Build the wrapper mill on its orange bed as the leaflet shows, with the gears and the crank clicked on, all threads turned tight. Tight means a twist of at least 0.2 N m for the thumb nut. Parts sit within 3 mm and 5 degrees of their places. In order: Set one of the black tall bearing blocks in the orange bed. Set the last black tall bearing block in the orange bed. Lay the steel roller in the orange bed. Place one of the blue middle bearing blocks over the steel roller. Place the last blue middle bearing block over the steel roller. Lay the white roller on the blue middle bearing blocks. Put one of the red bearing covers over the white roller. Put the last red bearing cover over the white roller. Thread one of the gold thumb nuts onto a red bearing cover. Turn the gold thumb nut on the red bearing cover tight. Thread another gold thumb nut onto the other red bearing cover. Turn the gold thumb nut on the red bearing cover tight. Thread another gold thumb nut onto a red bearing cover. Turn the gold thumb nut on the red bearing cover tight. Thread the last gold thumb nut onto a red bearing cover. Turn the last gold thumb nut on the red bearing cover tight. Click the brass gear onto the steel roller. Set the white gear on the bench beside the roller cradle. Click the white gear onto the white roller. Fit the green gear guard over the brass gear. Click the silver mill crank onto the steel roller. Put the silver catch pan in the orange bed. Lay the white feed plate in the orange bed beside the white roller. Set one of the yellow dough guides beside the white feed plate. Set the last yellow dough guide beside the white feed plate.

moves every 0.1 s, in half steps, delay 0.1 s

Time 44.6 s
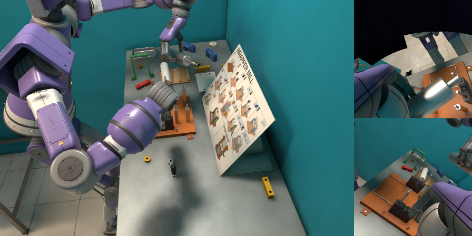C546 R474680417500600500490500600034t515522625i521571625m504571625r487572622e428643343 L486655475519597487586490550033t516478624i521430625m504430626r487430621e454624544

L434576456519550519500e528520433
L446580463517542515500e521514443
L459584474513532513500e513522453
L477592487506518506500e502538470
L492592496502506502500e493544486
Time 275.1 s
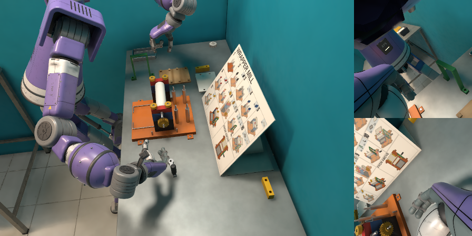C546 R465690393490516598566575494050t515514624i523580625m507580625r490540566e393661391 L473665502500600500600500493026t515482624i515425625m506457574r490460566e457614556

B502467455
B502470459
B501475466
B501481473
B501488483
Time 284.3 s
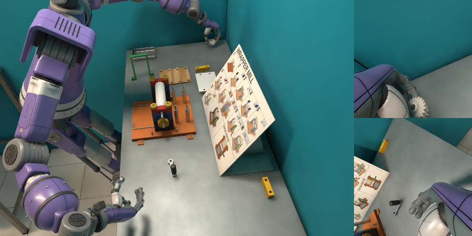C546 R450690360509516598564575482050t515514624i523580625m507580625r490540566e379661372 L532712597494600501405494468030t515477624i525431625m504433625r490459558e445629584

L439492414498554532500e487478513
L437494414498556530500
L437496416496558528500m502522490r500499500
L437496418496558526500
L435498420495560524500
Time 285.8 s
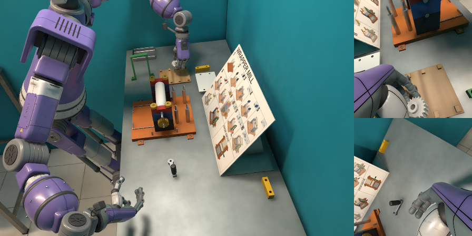C546 R450690360509516598564575482050t515514624i523580625m507580625r490540566e379661372 L482709542470590531479462590029t515476624i527432625m505432625r490457556e442624588

L441500450482560505500t505458482i494525491e506510494
L441502454480558505500e506512494
L440500456480560503500
L442500458480558501500
L446502461480556501500
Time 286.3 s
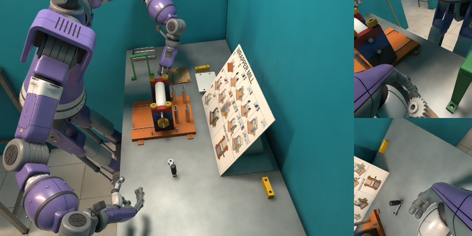C546 R450690360509516598564575482050t515514624i523580625m507580625r490540566e379661372 L467709529484594529531477592029t515477624i527432625m505433625r490457556e443626586

L446504463478558501500
L444504465476560501500e509512488
L446504467476558499500e509510488
L448504467476556499500e511512487
L454512473480550499500
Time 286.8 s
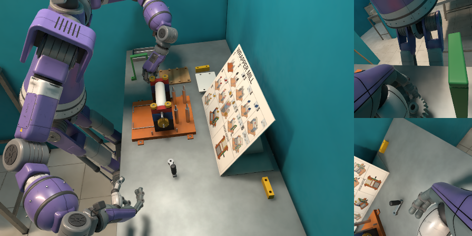C546 R450690360509516598564574482050t515514624i523580625m507580625r490540566e379661372 L454710519497599514574493567029t515477624i527432625m505433625r490457556e445630584

L465518480484538499500t506458481i494525490
L477528487490524499500
L490536493494512500500
L496526498
hold
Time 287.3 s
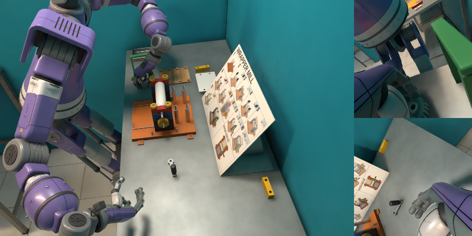C546 R450690360509516598564575482050t515514624i523580625m507580625r490540566e379661372 L446717514500600502591499542029t517477624i526432625m505433625r490457556e446636580

hold
L502500500
hold
L502502500
L500504498502500502500
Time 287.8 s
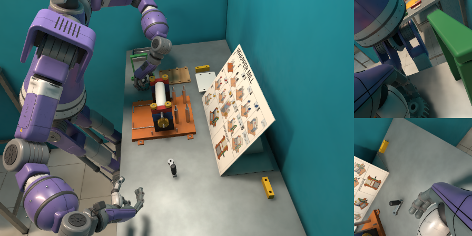C546 R450690360509516598564575482050t515514624i523580625m507580625r490540566e379661372 L446717514500600502591499542029t517477624i526432625m505433625r490457556e447636580

L500508498
L500508498
L500506498
L500506500
L500508500
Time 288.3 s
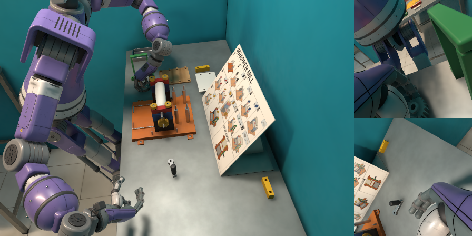C546 R450690360509516598564575482050t515514624i523580625m507580625r490540566e379661372 L446719513499600503591500542029t517477624i526432625m505433625r490457556e447637579

L500508500
L500500500
hold
hold
Lt503457481i494526490m500521490
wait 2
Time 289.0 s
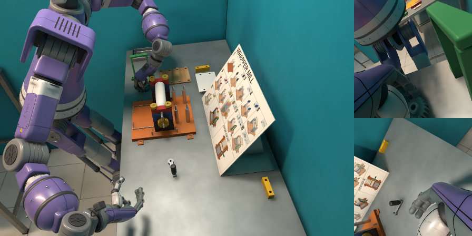C546 R450690360509516598564575482050t515514624i523580625m507580625r490540566e379661372 L446719513499600503591500542029t517477624i526432625m506433625r490457556e447637579

Lt503463485i495523492m500518492
L500498500t501483496i497510497m500508497
Lt500501500i501500500m500499500
Lt500501500i501499500
Lt500501500i500498500m500498500
L500496500t500501500i499498500m500498500
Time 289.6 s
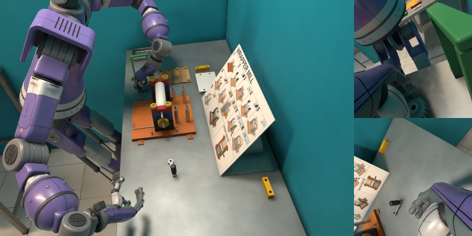C546 R450690360509516598564575482050t515514624i523580625m507580625r490540566e379661372 L446719513499600503591500542034t517480625i526431625m505432625r490457556e447637579

L500480500t500503500i499496500m500496500
L500464500t499508500i499491500m501490500r500502505
L500452500t499509500i499488500m501487500r500503506
L500450500t499506500i499492500m501492500r500502507
L500464500t499502500r500501505
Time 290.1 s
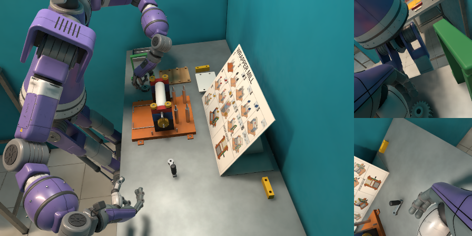C546 R450690360509516598564575482050t515514624i523580625m507580625r490540566e379661372 L446713513500600503591499542051t516487625i525421626m506421625r490459560e447634581

Li499500500r500500504
hold
hold
hold
B495496506
B486490515
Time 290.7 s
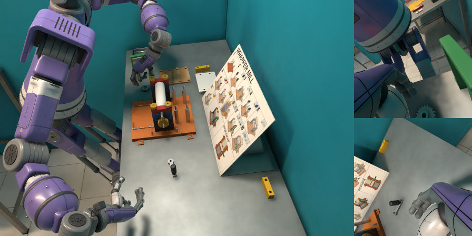C546 R450690361509516598564575482050t515514624i523580625m507580625r490540566e379661372 L446708513499600503591500542056t515489625i524418626m507418625r490460566e446632582

B475482526
B466475536
B459469545
B455465549
B453463552
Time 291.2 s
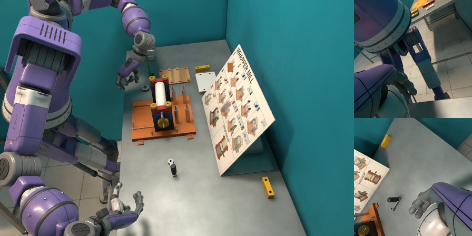C546 R449690356497516599566575490050t515514624i523580625m507580625r490540566e377661360 L427708507499600502585500553056t515489625i524418626m507418625r490460566e423632576

B452462554
B455465550
B458468546
B466474538
B474480530
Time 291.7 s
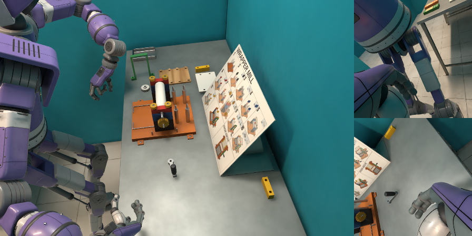C546 R449690347478516596567574503050t515514624i523580625m507580625r490540566e378661336 L397708491499600502573499568056t515489625i524418626m507418625r490460566e377632557

B483487519
hold
hold
hold
hold
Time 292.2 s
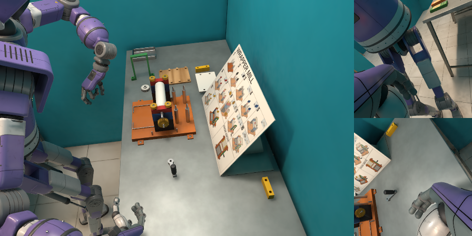C546 R449690346475516595566575505050t515514624i523580625m507580625r490540566e379661332 L393708488499600502571499570056t515489625i524418626m507418625r490460566e370632553

hold
hold
hold
hold
Li500499500
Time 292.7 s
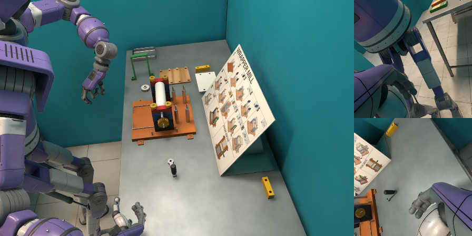C546 R449690346475516595566575505050t515514624i523580625m507580625r490540566e379661332 L393708488498600502571500570056t515489625i524418626m507418625r490460566e371632553

Lt499505501i498493501m499511495
Lt499514500i495484500m498530479
Lt500519499i494481499m499535461
Lt501517498i494485497m501524458
Lm501509476
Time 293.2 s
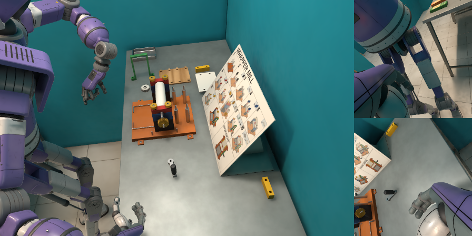C546 R449690346475516595566575505050t515514624i523580625m507580625r490540566e378661332 L393708488498600502571500570067t515508624i517397625m505455587r490460566e371632553

Lt500504499m501503491
Lm500500495
Lm500499496
R500498504t500497500i500503500m500503500 L503498503500498500500t500498501i500509502
R500488526496494494500t500491500i500508500m500509500 L515488515500490500500t500492501i500515502
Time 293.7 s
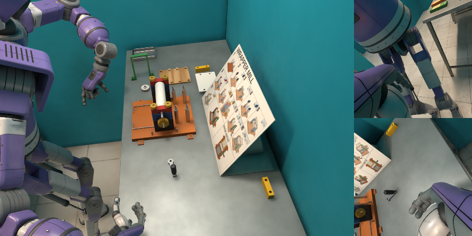C546 R449690346475516595566575505050t515514624i523580625m507580625r490540566e378661332 L393708488498600502571500570071t515512623i516395624m506456575r490460566e371632553

R499476552495488487500i500508500 L531476533500482500500t500488501i500517501
R500462581491480481500 L549464549500472500500t500487501i500512500
R500454600489476476500i500502500 L561452561498466499500i500512500
R500452611488474473500 L566444565499462497500i500511500
R501454614488472473500 L565438567501462498500t499497498i499505500e482462512
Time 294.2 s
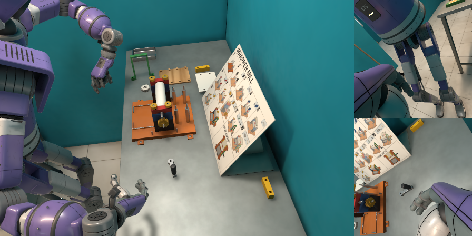C546 R449682364464528589576564510068t515505624i523588626m507588625r490540566e375663334 L404699499498600501554500584044t515496626i516418625m506456574r490460566e366628556

R501458614488472473500 L562434564500464500500t499492499i499503500
R501460618488472473500 L564430564500464500500t500490500
R500464617488474471500 L561432561501464498500t500494500i500501500
R500468617488474471500 L559436560501466498500t501491499i502512498m500500499r500500499
R498474621488472471500 L564442564499464497500t500499500i500501500m501500500r500500501
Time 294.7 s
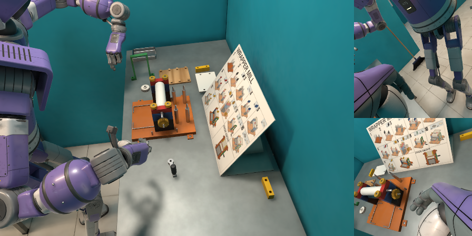C546 R448673393453548574586546524068t515505624i523588626m507588625r490540566e380665335 L421682516499600501524499597032t515487624i515423625m506456574r490460566e362620558

R500478622486472472500 L566458565498462499500t500499500i500499500m501500500r500500501e512482497
R500482622486472472500 L567478566500462500500t500499501i499495501m500500501e520486493
R498484621487472470500e605478510 L564494564501464498500t500498500e525496491
R498486621488472471500e613478525 L551506554501470498500
R499486619488472471500e619484547 L539508541501476498500r500500499
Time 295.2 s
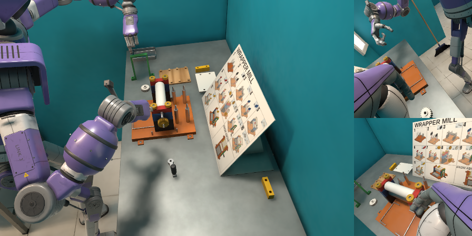C546 R448668424451569554586528543068t515505624i523588626m507588625r490540566e402661336 L437675533500600499491501600028t515483625i515424626m506456575r490460567e366617557

R499488619487472470500e619500577 L523508523501486498500
R499492619487474470500e609518606
R498498621488474471500
R498506621488474473500 L500500500502500501500
R498516617488474473500
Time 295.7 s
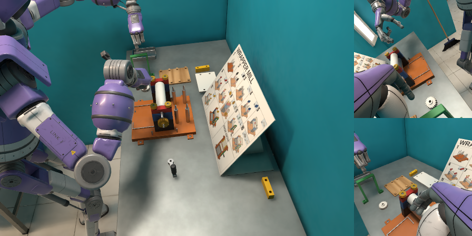C546 R447667457461587531577512563068t515505624i523588626m507588625r490540566e434663364 L441676537500600500482500598027t515483624i515424626m506456575r490460566e369618556

R497528612488474473500 L500500500500500500500
R496538605488476473500
R495548602490476474500
R496558596491478476500
R496570594490478478500
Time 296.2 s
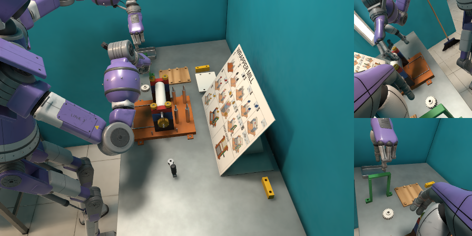C546 R446677482475596516564504577068t515505624i523588626m507588625r490540566e440665387 L441676537500600500482500598027t515483624i515424626m506456575r490460566e369618556

R496578590490480478500
R496586590490480478500
R496586585492480479500
R498582580492480479500
R498568565495484482500
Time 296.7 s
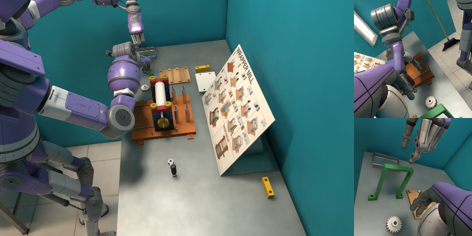C546 R446697505492600503549501587068t515505624i523588626m507588625r490540566e438668407 L441676537500600500482500598027t515483624i515424626m506456575r490460566e369618556

R499552548495490487500
R499532528497494492500
hold
hold
hold
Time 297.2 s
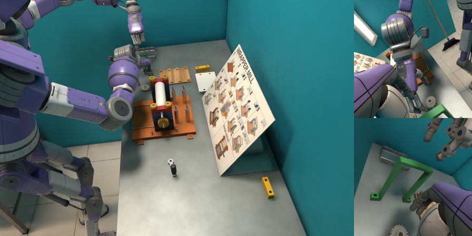C546 R446706513501600500542500591068t515505624i523588626m507588625r490540566e435668417 L441676537500600500482500598027t515483624i515424626m506456575r490460566e369618556

hold
R502518501t500504500i500499500m499498500
R504534502t500507500i500496500m499495500
R504544502501502503500m500495500
R504544502t500506500i500496500m500495500
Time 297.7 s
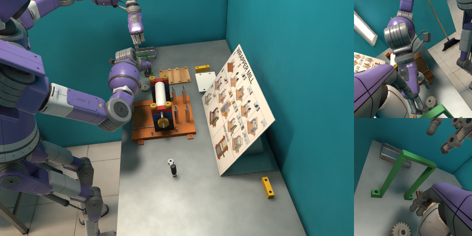C546 R446710514500600500542500591060t515510624i523586626m506585625r490540566e434669417 L441676537500600500482500598027t515483624i515424626m506456575r490460566e369618556

R502542501t500505500i500496500m500495500
R502534501i500496500m500495500
R500524500t499504500i500495500m500495500
R500518500i500495500m500495500
Rt500503500i500495500m500495500
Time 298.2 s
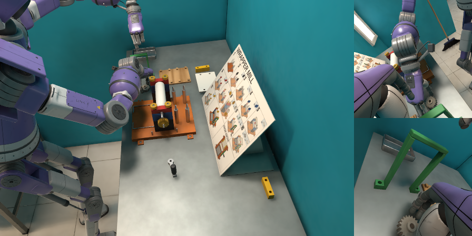C546 R446719514499600500543500590047t515517624i523579626m506577625r490540566e431671417 L441676537500600500482500598027t515483624i515424626m506456575r490460566e369618556

R500502500t500503500i500495500m500495500
Rt500503500i500495500m500495500
Rt500503500i500494500m500495500
Rt500503500i500494500m500495500
Rt500499500i500494500m500501500
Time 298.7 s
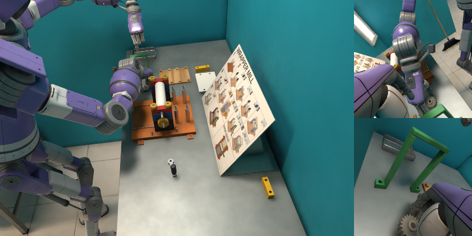C546 R446719514499600501543500590036t515520624i523573626m506570625r490540566e431672417 L441676537500600500482500598027t515483624i515424626m506456575r490460566e369618556

Ri500494500m500501500
Rt500501500i500498500m500499500
Rt501518497i499492498m500491498r500500499
Rt503535489i498484495m499483494r500500497
Rt505544482i497478492m499479491
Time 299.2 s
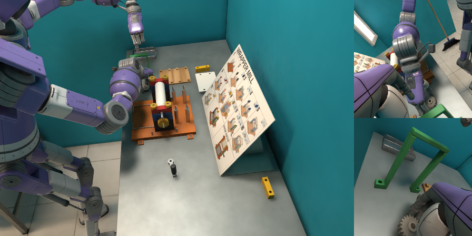C546 R446719514499600501543500590033t515521624i524569626m506569625r490540565e431672417 L441676537500600500482500598027t515483624i515424626m506456575r490460566e369618556

Rr500500497
R501498498t505542482i497476491m500478490r500500497
R501482498t505542482r500500497e512490498
R502458496502502501500r500500497
R507430483507504505500
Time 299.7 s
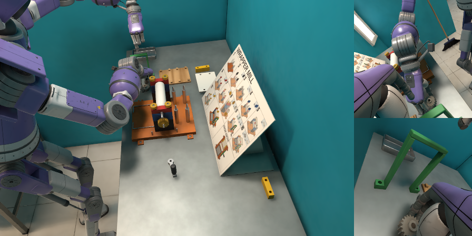C546 R447717513499600500543500590030t515523624i524568625m506568625r490540560e431671416 L441676537500600500482500598027t515483624i515424626m506456575r490460566e369618556

R512414468510508511500t504536486i498481493m499481492r500501497
R516402452517514516500t503533488i498482494m499483493
R517398444521516518500t504537485i497480493m499481492r500501498
R520398439522518520500t505541483i496478493m499479491r500501499
R521400435524518521500t506543481i496477492m499478490e517488429
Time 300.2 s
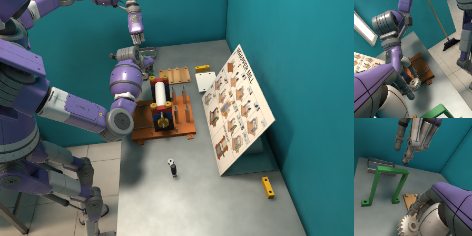C546 R450693503489598515553493585030t515522624i524568625m506568625r490541557e437669405 L441676537500600500482500598027t515483624i515424626m506456575r490460566e369618556

R522412429525520524500r499501499
R524418423526522524500
R525432417530522526500r500501499
R527442412533524529500
R528458405534526532500
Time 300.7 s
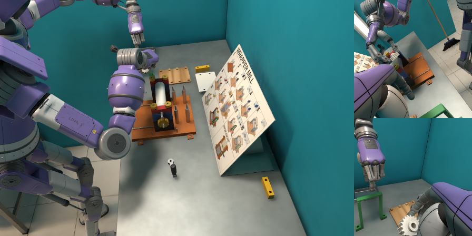C546 R455671485474587542570487570030t515523624i523568626m504568625r490543556e438668384 L441676537500600500482500598027t515483624i515424626m506456575r490460566e369618556

R529466397536530533500
R531474393540532534500
R531482392541532535500
R530496395540530534500t504542481
R528508399538528534500
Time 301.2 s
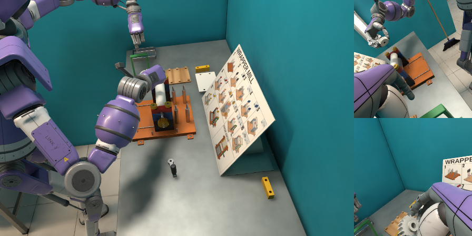C546 R463662456469553578591492542030t515523624i523568626m504568625r490543555e417667350 L441676537500600500482500598027t515483624i515424626m506456575r490460566e369618556

R526526404537528531500 L500500500
R525544406535528530500e402514464
R522564414531526529500e401530492
R521580420530524526500e407542519
R519594425529522523500e415550540
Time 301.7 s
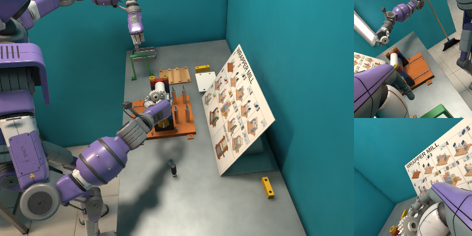C546 R470673433480519596598508519030t514523624i523568626m504568625r490543555e393672343 L441676537500600500482500598027t515483624i515424626m506456575r490460566e369618556

R516598433525520522500e432550551
R513584455520516519500
R508564482515512515500
R503538512509508508500
R498522530
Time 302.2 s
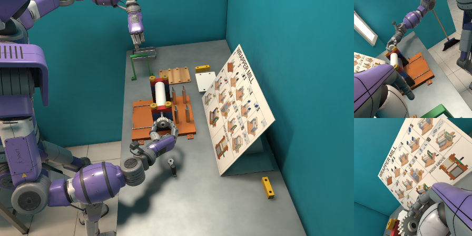C546 R473691424491501600598520508030t514523624i523568626m504568625r490543555e382680353 L441676537500600500482500598027t515483624i515424626m506456575r490460566e369618556

R498508525
R497504512
hold
R500500500
Rt504542482
R499502502500502500500
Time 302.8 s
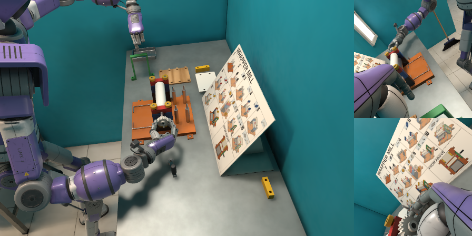C546 R473693428492500600598521508030t514523624i523568626m504568625r490543555e382682356 L441676537500600500482500598027t515483624i515424626m506456575r490460566e369618556

R498504506
R497502507
R499500508
R501500509
R501500509
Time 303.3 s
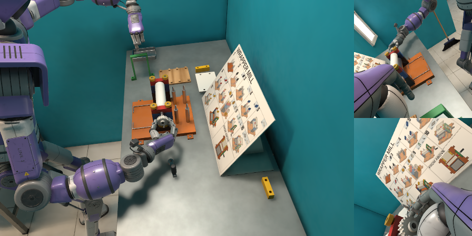C546 R472693429493500600598521507030t513523624i523568626m504568625r490543555e381683356 L441676537500600500482500598027t515483624i515424626m506456575r490460566e369618556

R499500508
R499500508
R499500508
R499500508
R499500508
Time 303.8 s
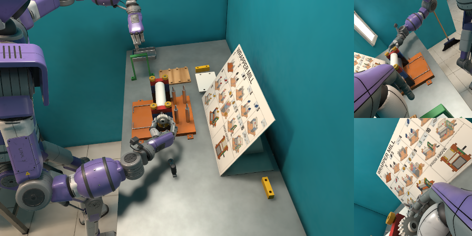C546 R472693431493500600598521507030t513523624i523568626m504568625r490543555e382683357 L441676537500600500482500598027t515483624i515424626m506456575r490460566e369618556

R501500509
R500500511
R500500511
R500500511
R500500511
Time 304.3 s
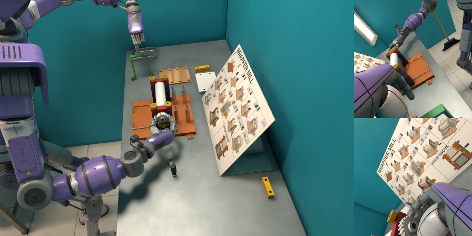C546 R472693433493500600598521507030t513523624i523568626m504568625r490543555e382683358 L441676537500600500482500598027t515483624i515424626m506456575r490460566e369618556

R498500510
R499500508
R499500506
Ri497476491m502478490
hold
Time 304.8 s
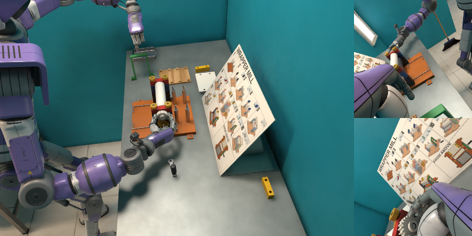C546 R472693436493500600598521507030t513523624i523568626m504568625r490543555e382684358 L441676537500600500482500598027t515483624i515424626m506456575r490460566e369618556

hold
R498500504t505544480i498475490
R499500508t505542482i498477491m498479491
R498500514t504535487i499481493m499483493
R498500519t505539485i498479493m499480492
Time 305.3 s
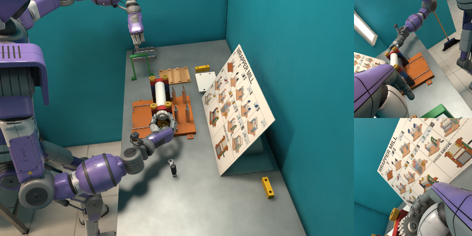C546 R472693436493500600598521507030t513522624i523568625m507569625r490543555e382684359 L441676537500600500482500598027t515483624i515424626m506456575r490460566e369618556

R497500523t506543482i498477492m499478491
R495500526t507546479i497476491m498477490
R496500529i497477492
R496500531
hold
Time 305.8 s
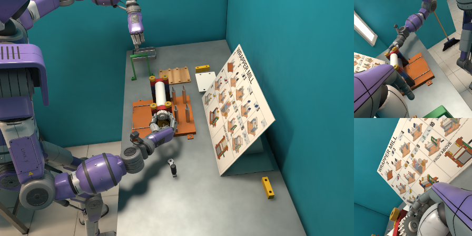C546 R472693437494500600598521506030t513522624i525567625m505568625r490543555e383684359 L441676536500600500482500598027t515483624i515424626m506456575r490460566e369618556

R494500528
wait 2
R496500524
R496500520
R496500514
R496500509
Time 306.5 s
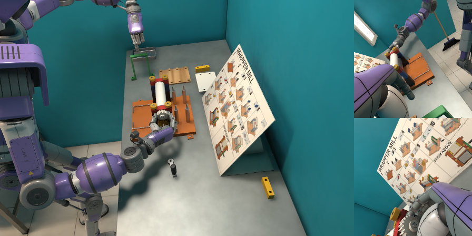C546 R472693437494500600598521506029t513522624i525567625m505567624r490543555e383684359 L441676536500600500482500598027t515483624i515424626m506456575r490460566e369618556

R498500504
R498500499
R498500495
R499500491
hold
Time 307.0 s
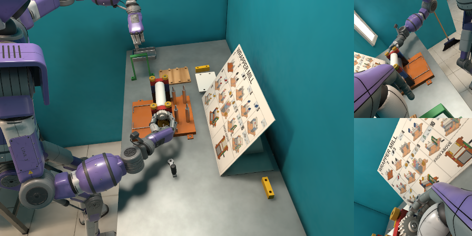C546 R472693436493500600598521507029t513523624i525567625m505568625r490543555e382684359 L441676537500600500482500598027t515483624i515424626m506456575r490460566e369618556

hold
Rt505535487i497482494m501483493 L500514500t500497500i500504500
Rt502513497i499494498m500494498 L500528500t500495500i500506500
R502500496t500499500i500501500m499500500 L500540500i500506500
Rt500499500i500501500m499501500 L500540500t500496500i500506500
